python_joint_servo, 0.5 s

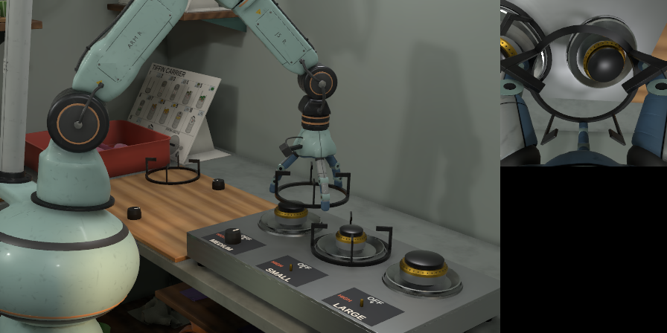R joints 26 26 105 5 42 -95, 418 -211 152, -1 0 -100, 42 91 0, 142, tips 0 -88 143, 77 43 142, -74 43 143. Torso joints 276. Base. Camera -638 -1339 673, 59 75 -29, 79 -61 1
arm.servo_j([0.455, 0.450, 1.839, 0.088, 0.741, -1.650])
arm.gripper.move(0.142)
arm.move_thumb(0.000, -0.088, 0.143)
arm.move_index(0.077, 0.043, 0.142)
arm.move_middle(-0.074, 0.043, 0.143)
torso.move(0.276)
base.move(0.000, 0.000, 0.000)

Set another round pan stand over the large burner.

arm.servo_j([0.711, 0.614, 1.539, 0.105, 0.892, -1.869])
arm.move_thumb(0.001, -0.067, 0.149)
arm.move_index(0.051, 0.026, 0.150)
arm.move_middle(-0.051, 0.028, 0.150)
